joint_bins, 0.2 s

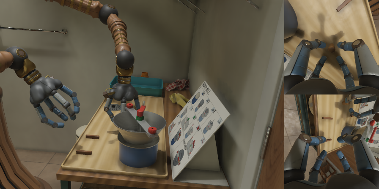R joints 70 55 -131 136 4 -74 114, 511 -110 945, 59 18 -78, 72 -56 41, 60, tips 0 -39 179, 39 0 179, 0 40 179, -40 0 179. L joints 30 75 -115 88 -106 66 -98, 670 105 870, 0 0 -100, -95 -30 0, 60, tips 0 40 179, 39 0 179, 0 -40 179, -39 0 179. Torso joints 486. Base. Camera 958 -901 1337, -19 93 -31, 97 22 6

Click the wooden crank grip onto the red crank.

128 128 128 128 128 128 128 78 128 128 128 128 128 128 128 128 128 128 128 128 125 122 124 119 125 122 125 48 128 120 128 121 128 128 128 136 128 136 128 128 128 128 128 128
